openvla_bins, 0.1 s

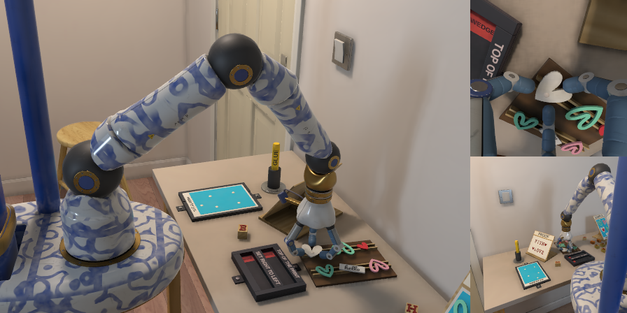R 179 224 1266, -3 90 44, 93 -14 35, 41, tips 0 -28 132, 25 14 133, -25 14 133. Camera 770, 3 -90 -44

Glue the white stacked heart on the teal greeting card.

128 128 128 128 128 128 54 128 128 128 128 128 128 128 128 128
